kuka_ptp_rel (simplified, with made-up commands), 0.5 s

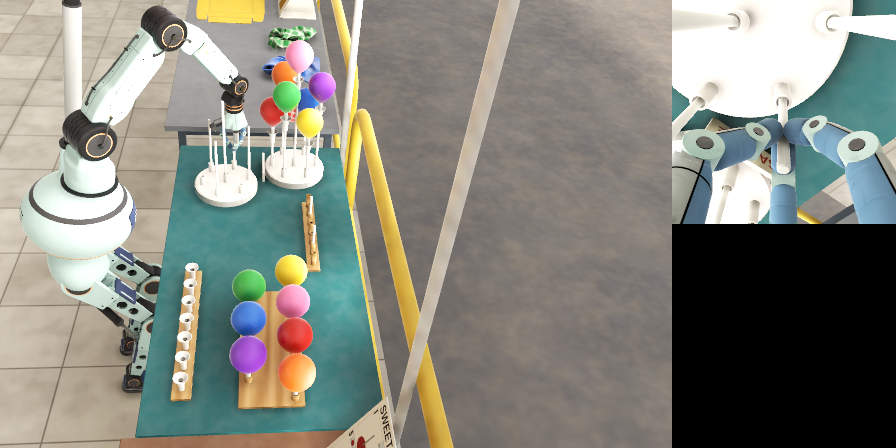R joints -26 29 105 -5 38 -63, 416 216 129, -2 1 -100, -3 100 1, 2, tips 0 -10 146, 8 4 146, -8 4 146. Torso joints 252. Base. Camera 143 -1703 1435, 26 72 -65, 96 -27 8

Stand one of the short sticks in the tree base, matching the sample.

PTP_REL {A1 0.02, A2 0.13, A3 0.12, A4 -0.02, A5 -0.23, A6 0.01}
GRIP(13.5)
SET_thumb({thumb_x 0.0, thumb_y -17.8, thumb_z 5.3})
SET_index({index_x 20.5, index_y 12.8, index_z 9.2})
SET_middle({middle_x -19.3, middle_y 10.5, middle_z 8.4})
